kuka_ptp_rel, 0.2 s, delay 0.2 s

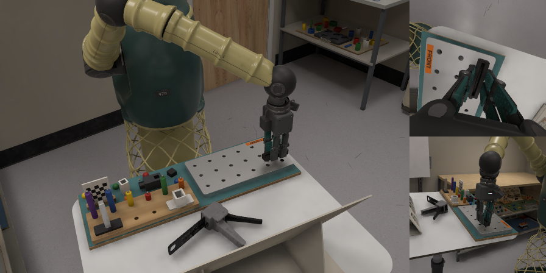R joints 131 -11 53 81 -36 -64 -39, 677 299 73, 0 0 -100, 97 22 0, 21. Torso joints 565. Camera 1524 -30 785, -80 11 -59, 18 98 -6

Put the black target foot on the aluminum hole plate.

PTP_REL {A1 -0.04, A2 0.02, A3 -0.02, A4 -0.03, A5 0.01, A6 -0.01, A7 -0.05}
GRIP(8.8)
